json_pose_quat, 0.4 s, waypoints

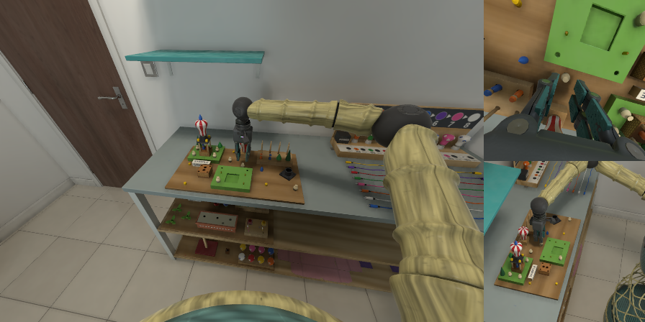R 777 4 80, -1 0 -100, 13 99 0, 30. Camera 136 0 554, 78 1 -62, 1 -100 0
{"arm": {"position": [0.777, 0.004, 0.080], "rotation": [0.003, -0.066, -0.998, 0.001], "gripper": 0.030}}

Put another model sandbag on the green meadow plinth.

{"arm": {"position": [0.782, 0.003, 0.036], "rotation": [0.000, -0.066, -0.998, 0.002]}}
